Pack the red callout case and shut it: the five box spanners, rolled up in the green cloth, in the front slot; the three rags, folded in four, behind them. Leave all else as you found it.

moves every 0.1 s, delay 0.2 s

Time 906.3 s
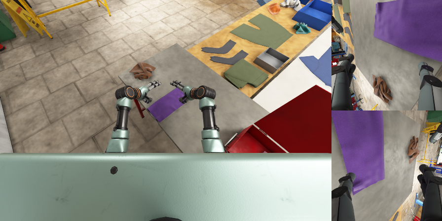C564 R518665364453571553454429553126t500425645i512574647m488573647e545627253 L477665364548571552452571448126t500575646i512425647m488426647e447627254 E500563

B487553453
B487558448
B487561444
B486565441
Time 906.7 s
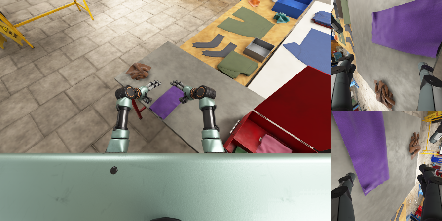C563 R518665364453571553454429553126t500425645i512574647m488573647e546627254 L477665364548571552452571448126t500575646i512425647m488426647e447627254 E500563

B485568438
B485569437
B484571436
B484570437
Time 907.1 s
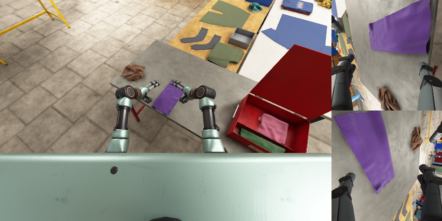C563 R518665364453571553454429553126t500425645i512574647m488573647e546627254 L477665364548571552452571448126t500575646i512425647m488426647e448627254 E500563

B484570436
B485569437
B486567440
B486564443
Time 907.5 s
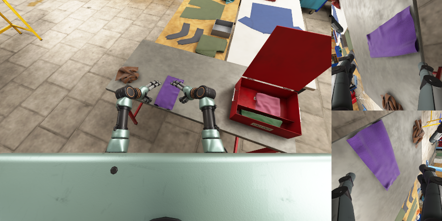C563 R519665364453571553454429553126t500425645i512574647m488573647e546627254 L477665365548571552452571448126t500575646i512425647m488426647e448627255 E500563

B486560445
B487556448
B488552452
B489548457
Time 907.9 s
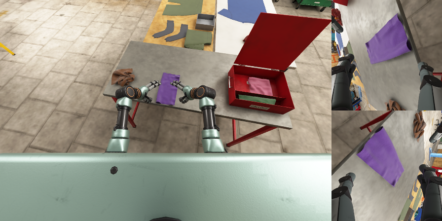C563 R519665364453571553453429553126t500425645i512574647m488573647e547627254 L478665365548571552452571448126t500575646i512425647m488426647e449627255 E500563

B490542462
B491536467
B492529473
B494523479
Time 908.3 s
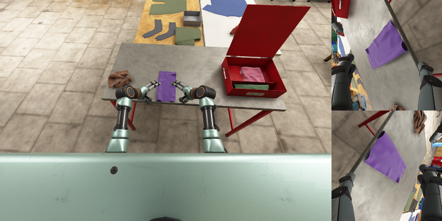C563 R519665364453571553453429553126t500425645i512574647m488573647e547627254 L478665364548570552452571448126t500575646i512425647m488426647e449627255 E500563

B496515486
B498508492
R502500500500499500500
hold
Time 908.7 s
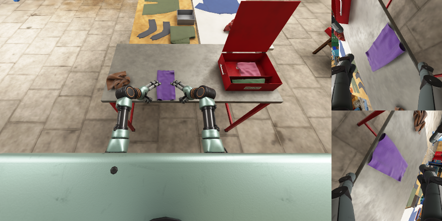C563 R519665364453571553453429553126t500425645i512574647m488573647e547627254 L478665364548570552452571448126t500575646i512425647m488426647e449627255 E500563

R502499499
hold
hold
hold
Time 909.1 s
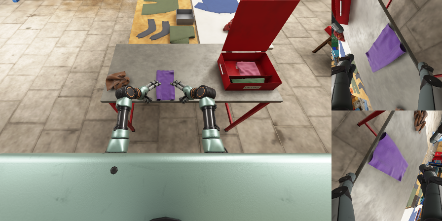C564 R518665364453571552453429553126t500425645i512574647m488573647e546627253 L477665364548571552452571448126t500575646i512425647m488426647e447627254 E500563

hold
hold
hold
R500504499 L501504499
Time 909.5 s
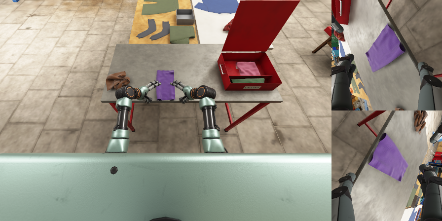C564 R519665364453571552453429553126t500425645i512574647m488573647e547627254 L477665364548571552452571448126t500575646i512425647m488426647e448627254 E500563

R499510499 L501510499
R498516499 L502516499
R498520499 L503520500
R499522499 L503522500
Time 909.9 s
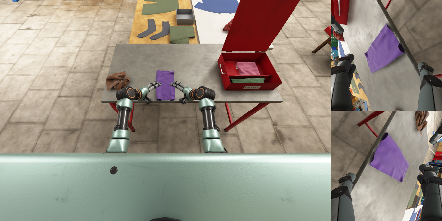C564 R518670364453571552453429553126t500425645i512574647m488573647e547627254 L478670364548571552452571448126t500575646i512425647m488426647e448627254 E500563

R499523500 L502522500
R499523500 L502522500
R499522499500501500500 L502522499
R499522498 L502523499
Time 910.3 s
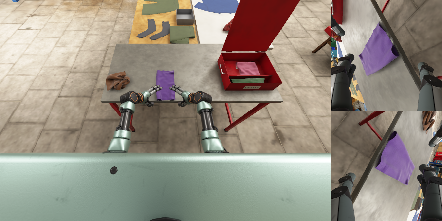C564 R518680364453571552453429553126t500425645i512574647m488573647e547627255 L479680365548571552452571448126t500575646i512425647m488426647e448627255 E500563

R499523499 L501523499
R499523499 L501522499
R500522499 L500522500
R500523499 L500523499
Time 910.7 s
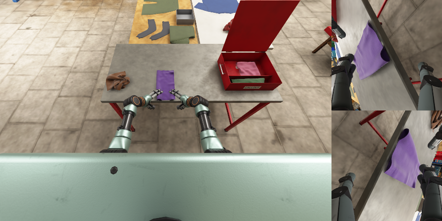C564 R517690364453571553453429553126t500425645i512574647m488573647e548627257 L480690365548571552452571448126t500575646i512425647m488426647e447626258 E500563

R500523499 L500522499
R500520499 L500520499
R500517499 L500517499
R500512499 L500512499
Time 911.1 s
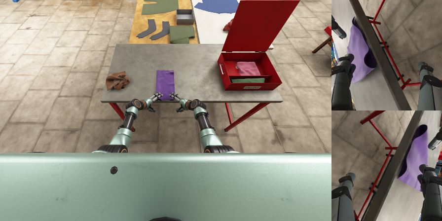C564 R517701364453571553453429553126t500425645i512574647m488573647e549625261 L480700365548571552452571448126t500575646i512425647m488426647e446625262 E500563

R500508499 L500508499
R500503499 L500504499
R500500499
hold
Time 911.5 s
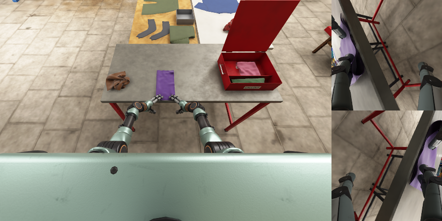C564 R517705364453571553454429553126t500425645i512574646m488574646e549625264 L480705365548571552452571448126t500575646i512425647m488426647e446624265 E500563

Li500501500
L500499498
R499499497 L500499497
R499499495 L500499495
R500499493 L500499493
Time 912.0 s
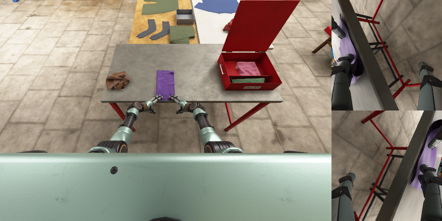C564 R517705364453571553453429553126t500425645i512575646m488574646e549625263 L480705364548571552452571448126t500575646i512426647m488426647e446624265 E500563

R500499492 L500499491
R500499491 L500499491
R500499491m500499501 L500499491
R500499491 L500499491
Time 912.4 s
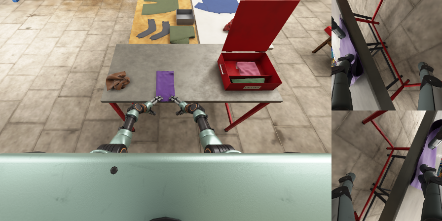C564 R517705361453571553453429553126t500425645i512575646m488574646e549626260 L480705361548571552452571448126t500575646i512425647m488426647e446626261 E500563

R499499491 L500499491
R499499492m500499500 L500499492
R500499493 L500499493
R500499494 L500499495
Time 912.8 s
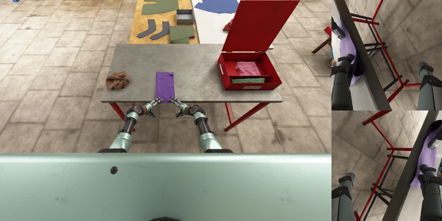C564 R517705358453571553453429553126t500425645i512575646m488575647e549627256 L480705358548571552452571448126t500575646i512426647m488426647e446627257 E500563

L500499496
R500499498
hold
hold
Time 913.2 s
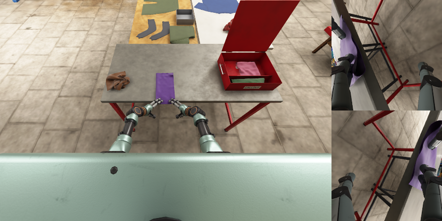C564 R517705356453571553453429553126t500425645i512575646m488574646e548627254 L480705357548571552452571448126t500575646i512426647m488426647e446627255 E500563

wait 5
R499497500502501501500t500503501i500497501m500497501 L500496501501500499500t500498501i500502501m500502501
R497494501502501502500t500509504i500493503m500493503 L500494502502499499500t500491503i500507503m500507503
R496493501502501502500t500505500i500495500m500495500 L500494502502499498500t500495500i500505500m500505500
R497493502503501502500t500504501i500497501m500497501 L501494501502499498500t500498498
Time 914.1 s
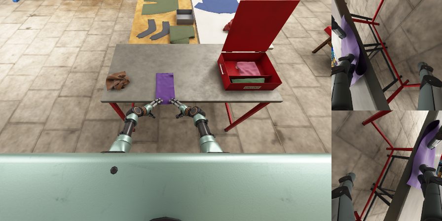C564 R516704357453569554455428553126t500428647i512572647m488572647e548627254 L480704357548569553453572449126t500572647i512428648m488428648e446627255 E500563

R497495501503501502500t500511502i500492502m500492502 L501494502503500498500t500501498
R498495502502500502500t500501499i500498499m500498499 L501494501503500498500t500498499i500502499m500502499
R498496501502500502500t500499498m500500498 L501495501502499498500t500497499i500503499m500504499
R499497501502501502500t500498497i500498498m500498498 L501496502502499498500t500496500i500504500m500504500
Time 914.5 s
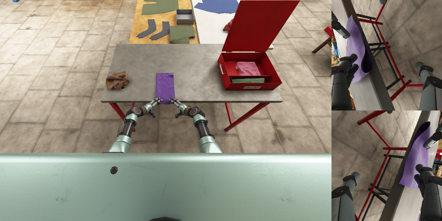C564 R515702358451566557458425550110t500437648i512565649m488564649e548627253 L480702358550566556456575451119t500569646i512432647m488432647e446627254 E500563

R498498501502501502500t500501499i500498499m500498499 L501497502502499498500t500496500i500504500m500504500
R498497502502500501500t500504499i500497499m500496499 L501497501502500499500i500505500m500505500
R499497502502500501500t500504500i500496500m500496500 L502498501502500499500t500497500
R499497501502500502500t500504500i500495500m500495500 L502498501502500498500t500494500i500504500m500505500
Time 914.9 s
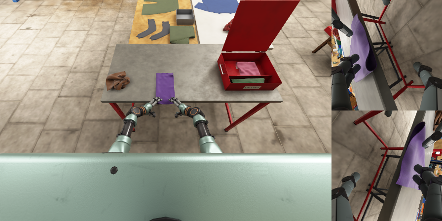C564 R514701359450563559460422549109t500436646i512563647m488562647e548627253 L480701359551563558458577453109t500564646i512438647m488438647e446627254 E500563

R499498501502501502500i500495500m500495500 L502498502502500498500t500497500i500504500m500505500
R499498502502501501500t500506500i500495500m500495500 L501498502502499498500t500494500i500505500m500505500
R499498502502500501500t500503500i500495500m500495500 L501498501502499498500t500498500i500505500m500505500
R499498501502500502500t500506500i500495500m500495500 L501498501502500499500t500494500i500505500m500505500
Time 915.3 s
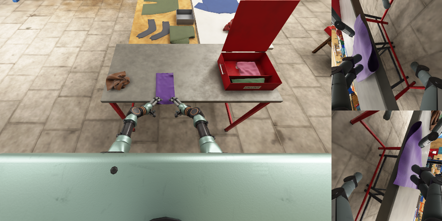C564 R514700360449560562462420547099t500441646i512557647m488556647e548627254 L481700361553560560461580454098t500559646i512443647m488444647e446627255 E500563

R499498501502501502500t500507500i500495500m500495500 L502498501502500499500i500505500m500505500
R498497501502501502500i500495500m500495500 L502497501502499498500t500494500i500505500m500505500
R498497501503500502500i500495500m500495500 L502497501502499498500i500505500m500505500
R498498502503500502500t500504500i500495500m500495500 L502498501503499498500t500495500i500505500m500505500
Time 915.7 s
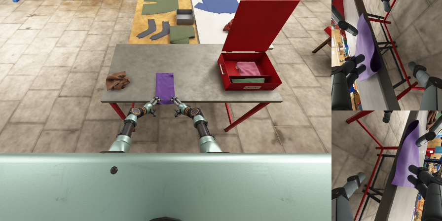C564 R513699361448557564465418545085t500448646i512551647m488551647e548627254 L482699362553557562463582457086t500553646i512449647m488450647e446627255 E500563

R498498502502501502500t500501500i500495500m500495500 L502497502503499498500t500497500i500505500m500505500
R498497502502501502500t500506500i500495500m500495500 L502497502503499498500t500495500i500505500m500505500
R498497502503501502500t500503500i500495500m500495500 L502497502503499498500t500498500i500505500m500505500
R498497502503501502500t500507500i500495500m500495500 L502497502502499498500t500494500i500505500m500505500
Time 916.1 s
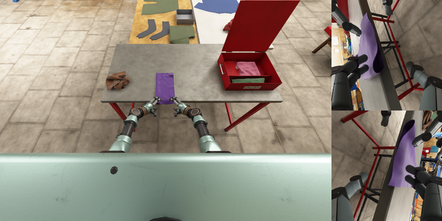C564 R512699362447553566468415542076t500451646i512545647m488545647e548627255 L483699363554553565466585460076t500548646i512455647m488456647e446627256 E500563

R498497502503501502500t500507500i500495500m500495500 L502497502502499498500t500492500i500505500m500505500
R498497502i500495500m500495500 L503497502502499498500t500494500i500505500m500505500
R498497501502501501500t500504500i500495500m500495500 L502497502502500499500t500496500i500505500m500505500
R498497501t500505500i500495500m500495500 L502497502502500499500t500495500i500505500m500505500
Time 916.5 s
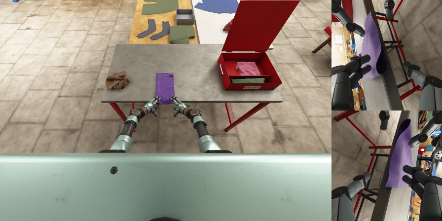C564 R511698364447549569470413539063t500459646i512539647m488539647e548627256 L484698364555549568469587462063t500541646i512460647m488461647e446627257 E500563

R498498501501501501500t500505500i500495500m500495500 L501497501i500505500m500505500
R498497501t500505500i500495500m500495500 L501497500501500499500t500495500i500505500m500505500
R499497500t500505500i500495500m500495500 L501498500t500495500i500505500m500504500
R499497500t500505499 L501498500t500495499
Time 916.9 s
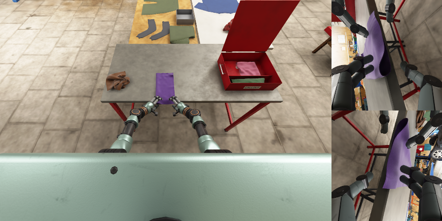C564 R510697365447547570472412538052t500465646i512534647m488533647e547627256 L485697365555547569470588463052t500536646i512466647m488467647e446627258 E500563

R499497500t500513497i500490498m500490498 L502497500t500487497i500509498m500510498
R499497500t500505500i500495500m500495500 Lt500495500i500505500m500505500
R499497500t500503501i500496500m500496500 L501498499t500496500i500504500m500504500
R499497499t500503500i500497500m500497500 L500497499t500497500i500502500m500502500
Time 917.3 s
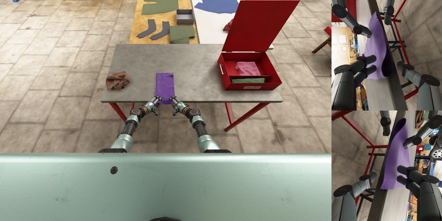C564 R510696365447547570472412538034t500475644i512526646m488526646e547627256 L485696365556547569471588464035t500526644i512473646m488474646e447627258 E500563

Rt500513497i500490498m500490498 L500497499t500488497i500509498m500509498
R500498498t500504500i500496500m500496500 L500497499t500497501i500504501m500504501
R500497499t500501501i500497501m500497501 Lt500498501i500503501m500503501
R500497499t500501500i500499500m500499500 L500497499t500504501i500503501m500503501
